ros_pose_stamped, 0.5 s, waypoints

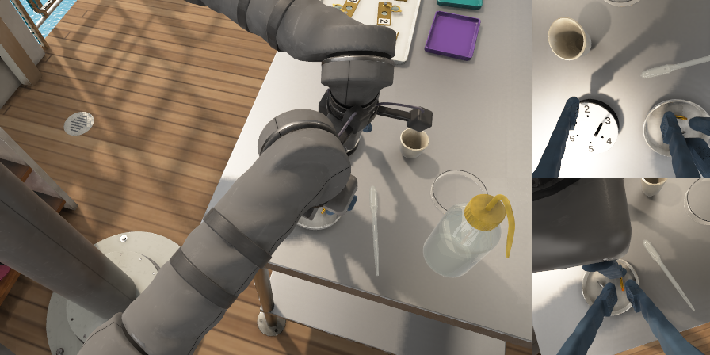R 639 -72 53, 17 30 -94, 86 -51 -1, 14. L 685 18 35, 6 10 -99, -50 -86 -12, 124. Camera 579 -375 640, -5 51 -86, 100 -1 -6
right_pose: {position: {x: 0.6390, y: -0.0716, z: 0.0527}, orientation: {x: -0.856, y: -0.487, z: -0.149, w: 0.090}}
right_gripper: {position: 0.0138}
left_pose: {position: {x: 0.6850, y: 0.0184, z: 0.0347}, orientation: {x: -0.964, y: 0.258, z: -0.015, w: 0.057}}
left_gripper: {position: 0.1240}

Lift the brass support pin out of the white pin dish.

right_pose: {position: {x: 0.6390, y: -0.0716, z: 0.0528}, orientation: {x: -0.856, y: -0.487, z: -0.149, w: 0.090}}
left_pose: {position: {x: 0.6857, y: 0.0176, z: 0.0286}, orientation: {x: -0.964, y: 0.260, z: -0.016, w: 0.057}}
